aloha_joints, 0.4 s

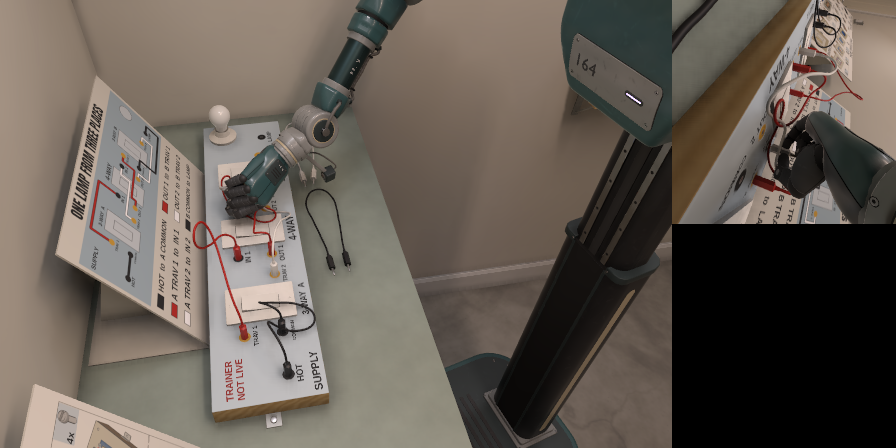R joints 11 66 -59 87 -95 -23 89, 502 -372 61, 78 -39 -49, 44 90 0, 0, tips 17 36 106, 19 55 109, 6 45 63, -10 43 56, -22 42 51. Torso joints 899. Base. Camera 609 394 787, -28 -63 -72, -92 39 1
[0.185, 1.153, -1.027, 1.522, -1.657, -0.393, 1.549, 0.00, 0.017, 0.036, 0.106, 0.019, 0.055, 0.109, 0.006, 0.045, 0.063, -0.010, 0.043, 0.056, -0.022, 0.042, 0.051, 0.899, 0.000, 0.000, 0.000]

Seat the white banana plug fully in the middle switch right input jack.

[0.170, 1.176, -1.012, 1.561, -1.608, -0.393, 1.505, 0.02, 0.017, 0.031, 0.107, 0.018, 0.063, 0.108, 0.006, 0.044, 0.070, -0.010, 0.040, 0.063, -0.021, 0.040, 0.058, 0.899, 0.000, 0.000, 0.000]
